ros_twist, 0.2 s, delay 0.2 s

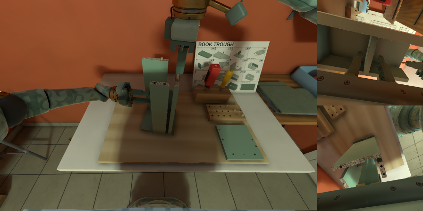R 439 -58 368, 1 0 -100, -97 26 -1, 0. L 511 52 179, -15 -99 1, -1 1 100, 35. Base. Head 0 50. Camera 149 0 556, 64 0 -77, 0 -100 0

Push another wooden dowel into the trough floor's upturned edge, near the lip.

right_twist: {linear: {x: -0.011, y: 0.020, z: -0.017}, angular: {x: 0.00, y: 0.00, z: 0.00}}
right_gripper: {position: 0.000}
left_twist: {linear: {x: 0.000, y: 0.000, z: 0.000}, angular: {x: 0.00, y: 0.00, z: 0.00}}
left_gripper: {position: 0.035}
cmd_vel: {linear: {x: 0.000, y: 0.000}, angular: {z: 0.00}}
head: {pan: 0.00, tilt: 0.00}
